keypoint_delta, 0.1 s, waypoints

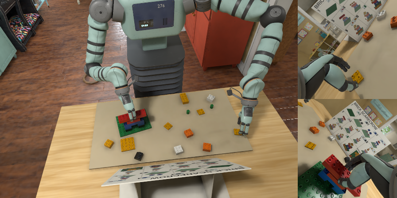R -131 701 530, 0 100 -1, 30 -1 -95, 26, tips 13 19 104, 18 57 105, 4 57 105. L 354 764 481, -1 100 0, 15 0 99, 40, tips 13 -13 104, 18 -65 105, 4 -65 105. Base. Camera 1594, -6 75 66, 100 8 0

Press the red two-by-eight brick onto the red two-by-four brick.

R500515499504499489495500515t502524492i499484495m500491497 L500500499500500505499501496t500501500i500500500m500500500 B501500500
